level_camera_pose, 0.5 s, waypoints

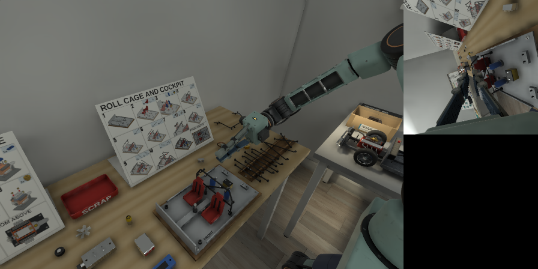R 86 454 519, -77 35 -54, 29 94 20, 13. Base. Camera 596, 2 59 81, 100 -4 0
R521614380423535446529594520013 B500500500

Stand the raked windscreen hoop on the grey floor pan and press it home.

R538612420420560494560580504011
